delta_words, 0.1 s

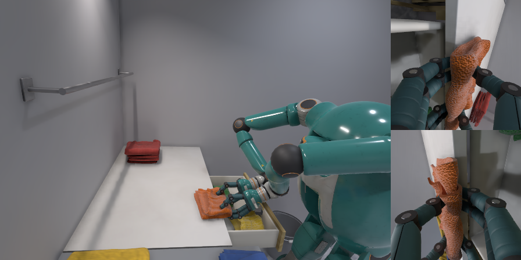R 152 567 850, -92 36 -15, 36 93 1, 11, tips 0 -20 146, 12 7 147, -12 9 147. L 163 563 744, -86 51 -5, -51 -86 -7, 19, tips 0 28 145, 12 -10 147, -12 -7 147. Base. Camera 1356, 2 29 96, 100 -6 0

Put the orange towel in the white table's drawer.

R up 1 tipaway 0 close 11t500503499i500494499m500495500 L right 0 tipaway 0 close 5i500505500m500506500 B500500500
